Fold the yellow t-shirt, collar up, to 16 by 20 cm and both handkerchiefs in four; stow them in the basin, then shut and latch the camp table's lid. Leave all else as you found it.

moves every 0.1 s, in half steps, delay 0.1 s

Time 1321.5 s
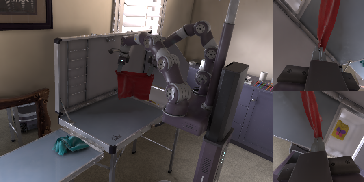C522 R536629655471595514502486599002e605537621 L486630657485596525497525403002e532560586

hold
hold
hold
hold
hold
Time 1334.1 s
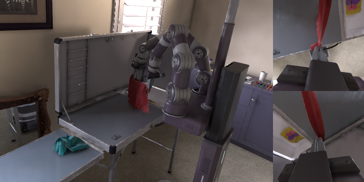C522 R511641662482598509414489450002e575552633 L536643622493598520587496549002e557540562

R461522476497498499500 L462522477497500502500
R464524476497500499500 L464524476495500503500
R464524476497500499500 L465526473
R465524478497500499500 L464526476497498502500
R465526478 L464526476497498502500
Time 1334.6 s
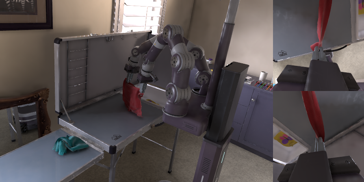C522 R500648656484599506414489450002e566560632 L526650615492598516587499549002e552543564

R465528478498500501500 L465526478
R465528478 L465528478499500503500
R465528478 L467528477498500504500
R468530478 L468528478
R468530478499500503500 L466530479
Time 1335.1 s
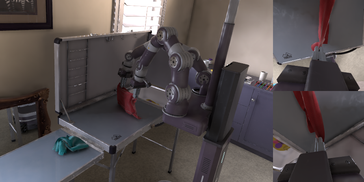C522 R490656650484599505414489450002e558570631 L516658610490599514587501550002e545547566

R468530481 L466530479499500503500
R469532480499500503500 L468530478499500506500
R469532480 L469532480
R470532482498498504500 L472532480501498504500
R475526485 L476526483
